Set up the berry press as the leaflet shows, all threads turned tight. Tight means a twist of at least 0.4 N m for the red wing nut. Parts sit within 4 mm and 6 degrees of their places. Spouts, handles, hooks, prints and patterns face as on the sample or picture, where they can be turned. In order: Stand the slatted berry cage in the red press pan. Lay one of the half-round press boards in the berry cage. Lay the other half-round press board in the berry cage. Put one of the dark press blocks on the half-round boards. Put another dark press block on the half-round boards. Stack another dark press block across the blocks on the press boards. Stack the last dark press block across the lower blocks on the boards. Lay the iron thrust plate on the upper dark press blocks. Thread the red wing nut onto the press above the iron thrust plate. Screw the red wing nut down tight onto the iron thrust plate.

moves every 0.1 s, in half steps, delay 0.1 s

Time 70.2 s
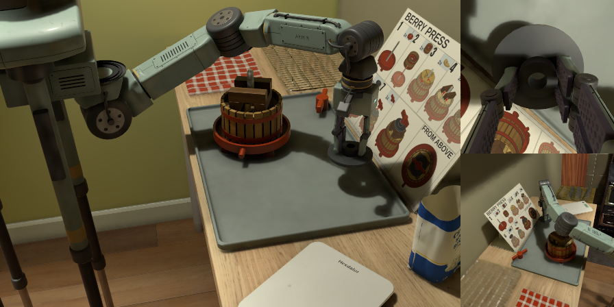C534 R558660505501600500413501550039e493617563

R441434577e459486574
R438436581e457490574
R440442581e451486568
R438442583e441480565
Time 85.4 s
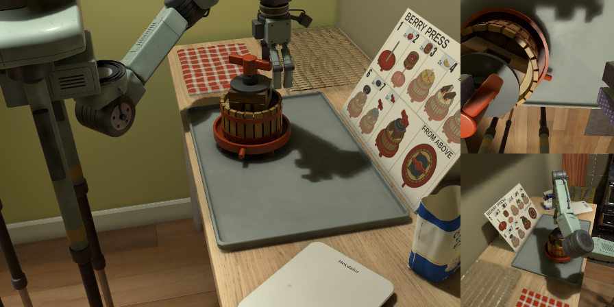C534 R517634530500600500525500403120e466608596

R442500463500490500500e484484501
R430500493500488498500e465490522
R435500527500486500500e450500540
R450500556498484502500e446510548
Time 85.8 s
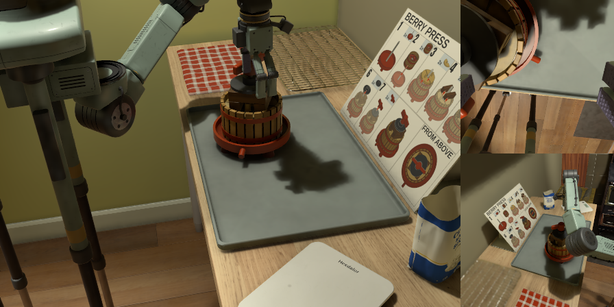C534 R505634526501600501532500405120e462605597

R481500573498484502500e452518546
R511502578500484500500e466520536
R539502564500484500500e487514517
R560502549500484502500e506506500
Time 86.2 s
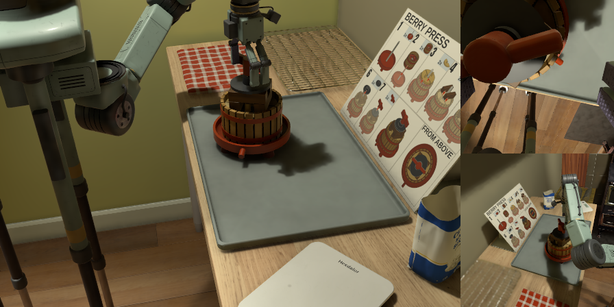C534 R503634541501600500543500410120e452608606

R573502527502482502500e525496483
R578500503502482500500e539490468
R569500473502482498500e544484458
R558502449500480498500e546484454
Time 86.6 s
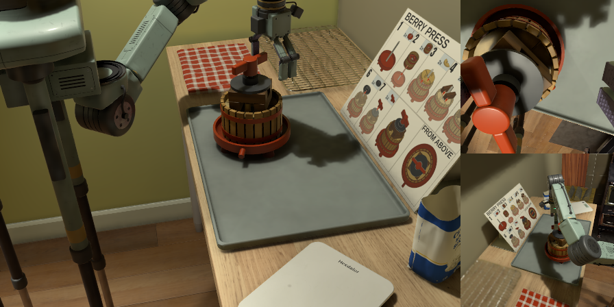C534 R520634544499600500556501417120e459607601

R529500431500478498500e546494460
R493500428500476498500e535502472
R460500448500476498500
R435502477500476500500e481498515
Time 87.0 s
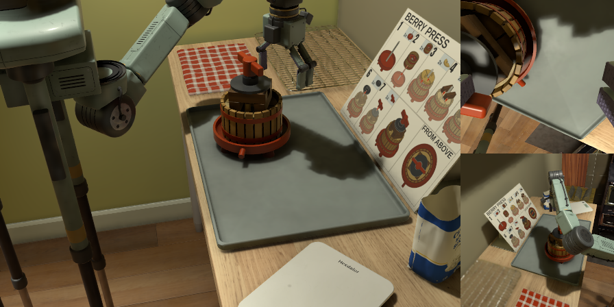C534 R520634530500600500570500428120e466606595

R431502513500478500500e472518537
R442500545500480500500e462524548
R467500568500480500500e454518548
R489500577500482502500e456514540
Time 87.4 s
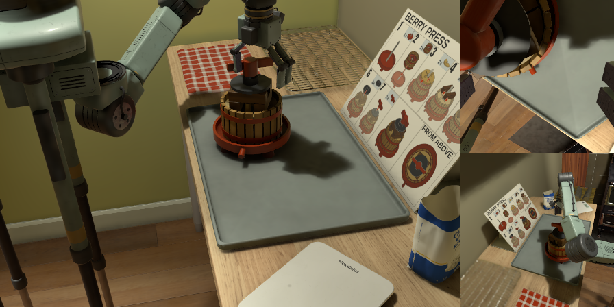C534 R509635536501600500579500439120e460609601

R517502573500484502500
R541502566500484502500
R562502547500484500500e514504495
R573502523500484500500e529494479
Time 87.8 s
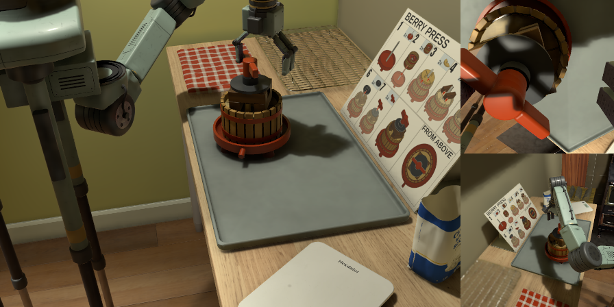C534 R516635552500600500587500451120e455612607

R572500489500486500500e542490464
R564500461502486500500e550488454
R539500440502488498500e542484456
R509502428500488498500e526482465
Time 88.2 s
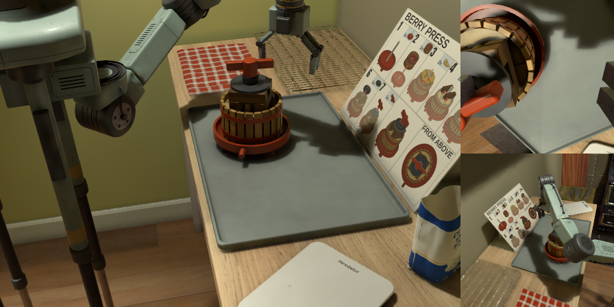C534 R529635545499600500592501461120e465609598

R471500435500490498500e503484484
R444500450500492498500e484486503
R429500481e465490522
R422500507500496500500e454498536
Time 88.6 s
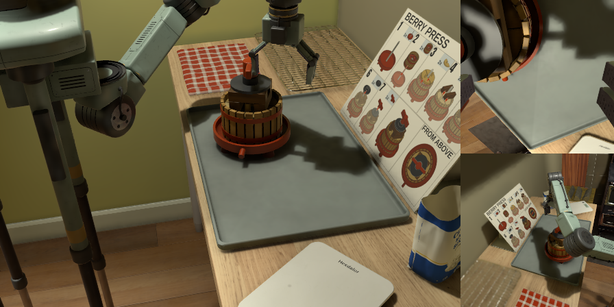C534 R521635535500600500594500466120e464607596

R427502529e448506542
R432502545e444514547
R452500552e450516540
R474500555e461518532
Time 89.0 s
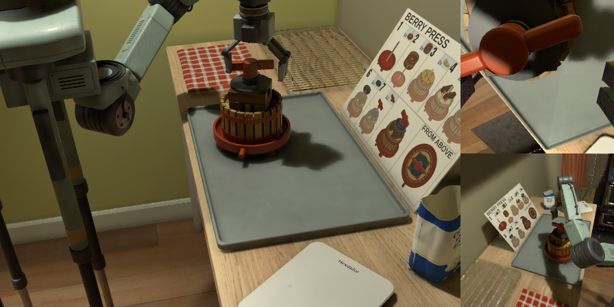C534 R506635542501600500594499467120e453608605

R490500544
R499500530
R503500514
hold
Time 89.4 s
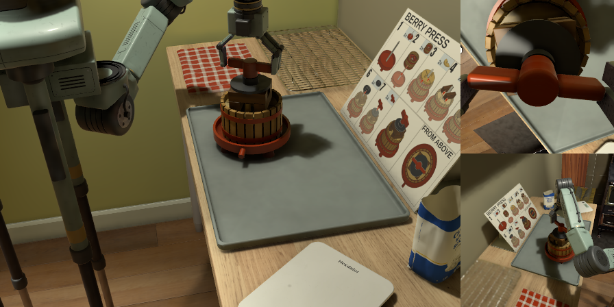C534 R504635550500600500594500467120e447611610

hold
R500500500500512500500
R500500500500524500500
R502500500500518500500
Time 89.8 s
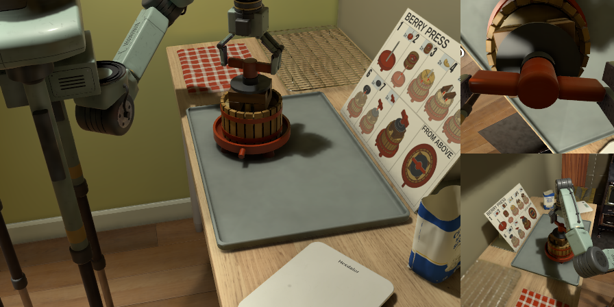C534 R504635550500600500591500459120e449613611

hold
hold
hold
hold
R500500500500494500500
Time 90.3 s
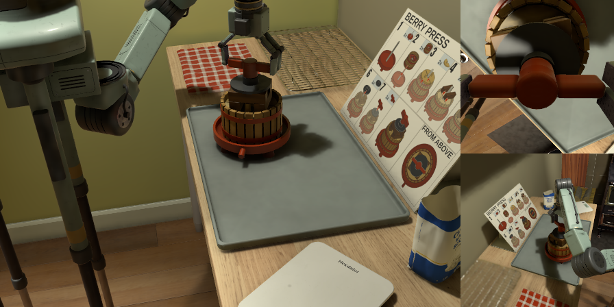C534 R504635550500600500590500457120e449613611

R500500500500462500500e478476497
R500500500500426500500
R498500500500410500500e474470493
R500500500498408500500e484484495
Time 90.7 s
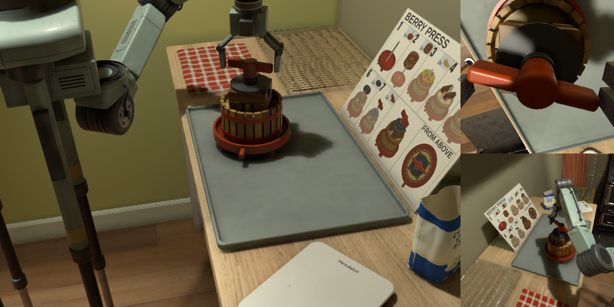C534 R504635550500600501600500501120e444608609

R500500500498408500500e494494498
R500500500500406500500e504504502
R500500500500406500500e502500500
R500500500500410500500e500500500
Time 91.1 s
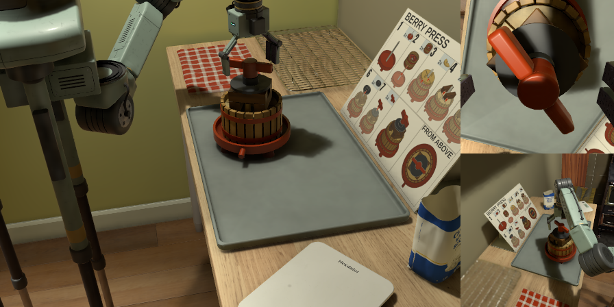C534 R504636550500600500576500565120e444607609

R500498500500408500500e502502500
R500500500500408500500e500502500
R500500500500406500500e500502502
R500500500500406500500e498498500
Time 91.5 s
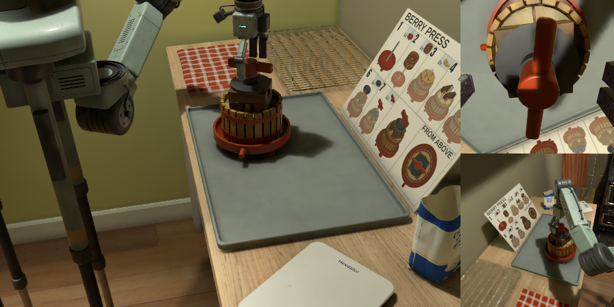C534 R504635550500600500516500599120e444607609

R500500500500408500500e500500500
R500500500500408500500e504506502
R500500500500408500500e498500500
R500500500498408500500e498498500
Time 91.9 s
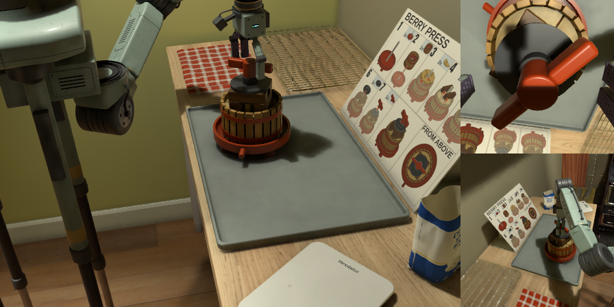C534 R504635550500600500458500591120e444607609

R500500500500406500500e504504502
R500500500500412500500e498498500
R500500500500446500500
hold
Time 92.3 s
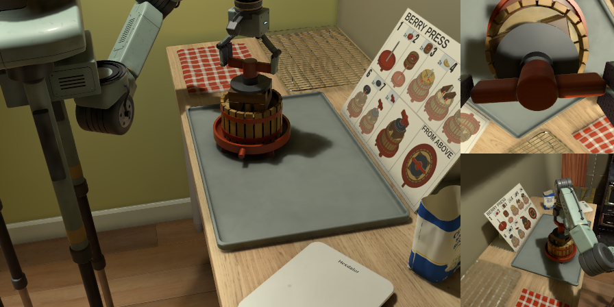C534 R504635550500600500411500546120e444607609

R500500500500498500500
hold
R500500500500500500482
R500500500
hold
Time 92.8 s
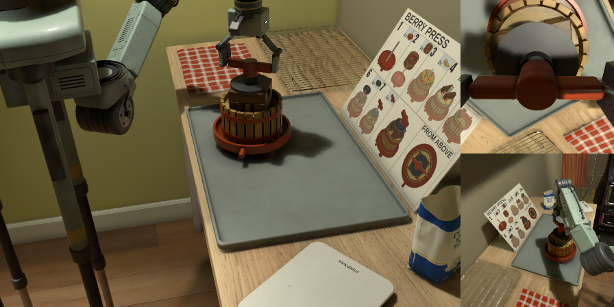C534 R504635550500600500410500543119e443606609

hold
hold
hold
R500502500500506500500
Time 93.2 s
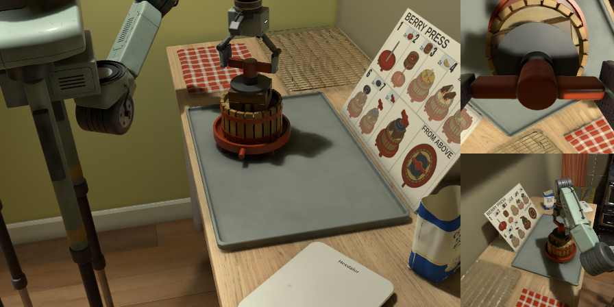C534 R504635550500600500410500543116e443606609

R500502500500536500500
R500502500500566500500
R500502500500580500500
R500502500500582500500e532536507
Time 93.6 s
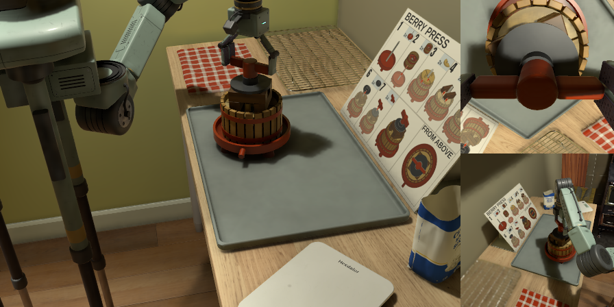C534 R504635550500600500429500570116e449613611

R500502500500584500500e512514501
R500502500500584500500e514516501
R500500500500582500500e516518501
R500500500500582500500e510508500
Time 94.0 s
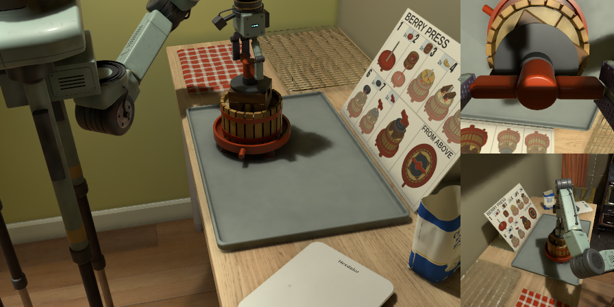C534 R504635551500600500476500597116e451616611

R500500500500584500500e504500498
R500500498500584500500e502498498
R500500498500584500500e500498498
R500500500500476500500e500500500
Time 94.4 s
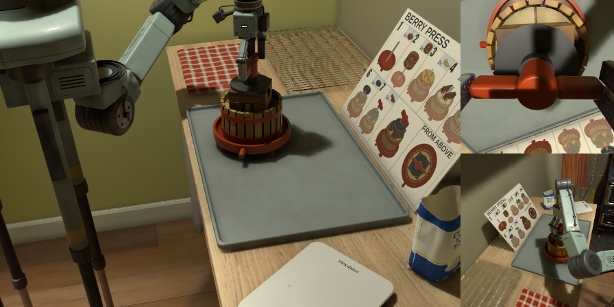C534 R504635551500600500542500591116e452617611

hold
hold
hold
hold
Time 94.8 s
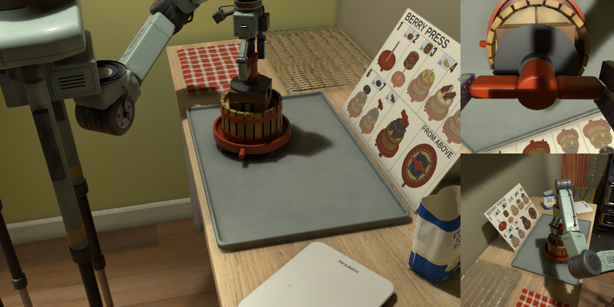C534 R504635551500600500527500596116e452617611

R500502500500500500500
R500506500500508500500
R500510500500516500500
R500510500500524500500
R500510500500524500500
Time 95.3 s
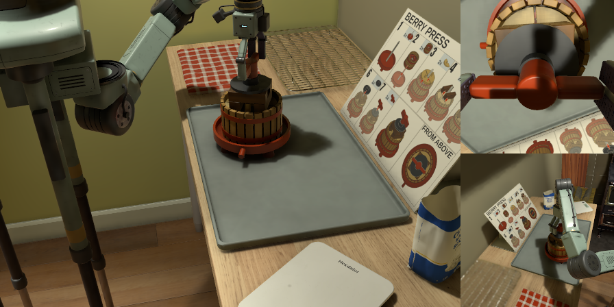C534 R504635551500600500532500595116e453618611

R500510500500520500500
R500510500500516500500
R500510500500516500500
R502500500500500500500
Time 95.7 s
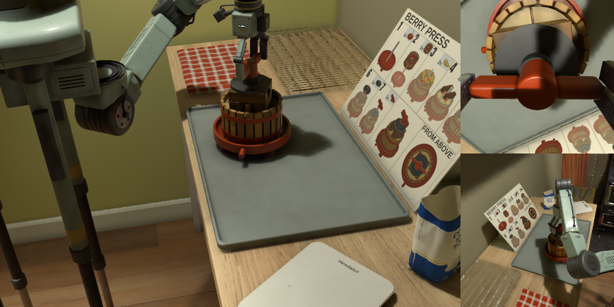C534 R504635551500600500539500592116e454619611

hold
hold
hold
hold
R502502500500498500510
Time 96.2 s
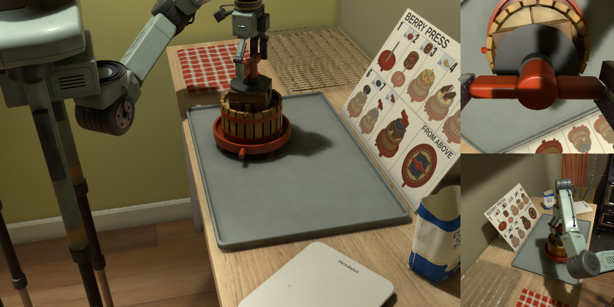C534 R504635551500600500539500592116e453618611

hold
R500500500
hold
R500494500
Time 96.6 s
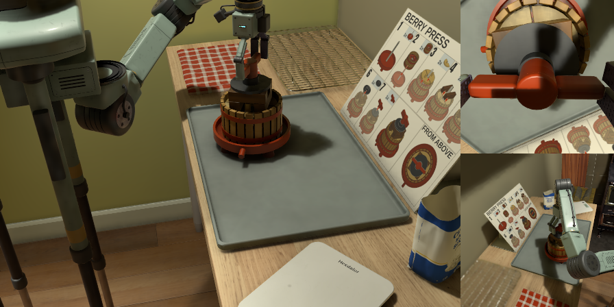C534 R504635551500600500538500593120e453618611

R500482500e488474493
R502468496e483458487
R505456486e493454476
R516456465e510454464
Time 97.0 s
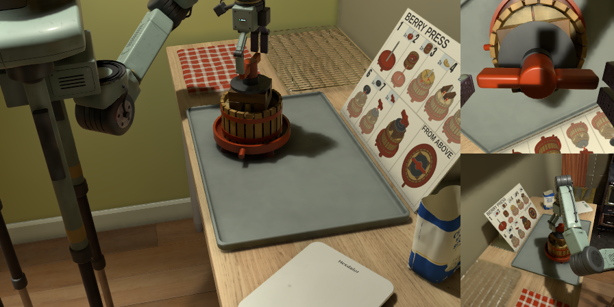C534 R505630550500600500538500593120e452614610

R533470432e538456446
R544486410e555464435
R544494406e559472433
R538496418e551480440
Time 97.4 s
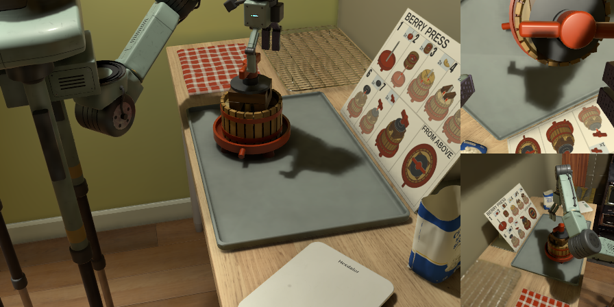C534 R513625532499600500538500593120e462603595

R527498443e538490456
R516500465e525498475
R507500486
hold
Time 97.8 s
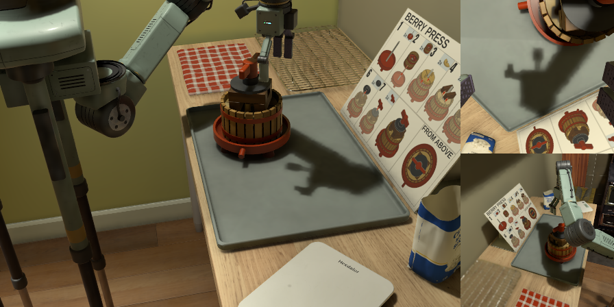C534 R517624524500600500538500593120e467601589

hold
hold
hold
hold
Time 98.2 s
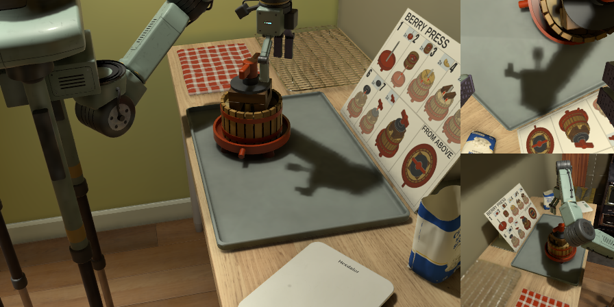C534 R517624524500600500538500593120e467602589

hold
hold
hold
hold
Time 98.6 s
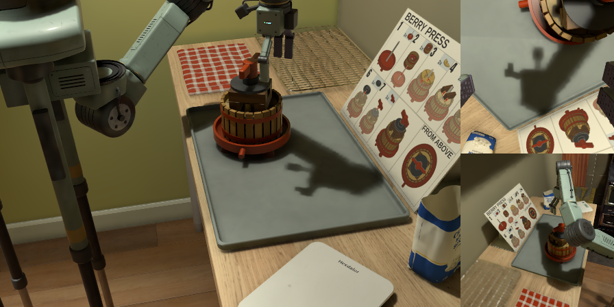C534 R517624524500600500538500593120e467602589

hold
hold
hold
hold
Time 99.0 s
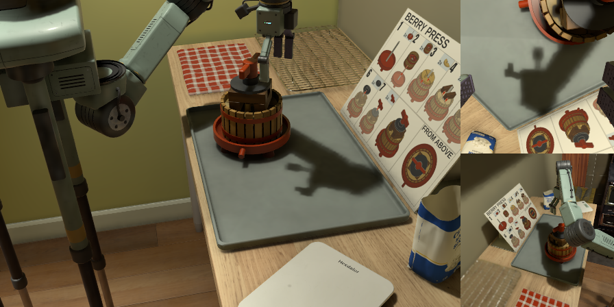C534 R517624524500600500538500593120e467602589

done
